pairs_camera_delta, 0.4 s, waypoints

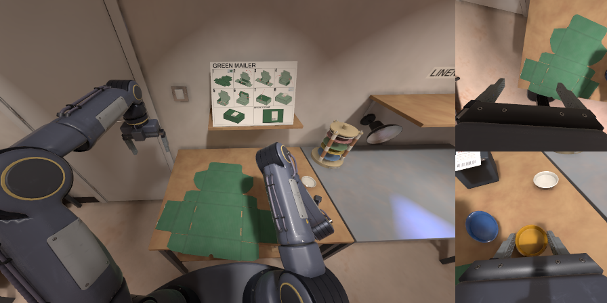R 374 287 766, 19 6 98, 96 19 -20, 66. L -298 -7 591, 0 74 68, 99 -9 10, 110. Base. Camera 768, 0 -74 -68

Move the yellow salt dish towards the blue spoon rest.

R: position x=+0 y=+14 z=+12 grip=+14 | base forward=+0 left=+0 turn_left=+0.0
